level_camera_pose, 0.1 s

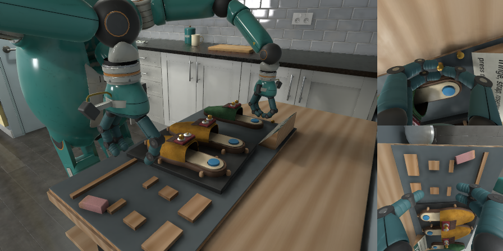R -107 248 392, 1 100 0, -83 1 55, 60, tips 0 -39 138, 12 38 139, -12 38 139. L 278 365 845, -1 100 0, 50 0 -86, 4, tips 0 12 129, 12 -11 131, -12 -6 129. Base. Camera 1192, 0 43 90, 100 0 0
R473562348501600500417501555060t500500500i500500500m500500500 L570591461499600500550500414004t500500500i500500500m500500500 B500500500

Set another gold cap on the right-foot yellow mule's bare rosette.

L566582458499600500555500417000t500497499i500504498
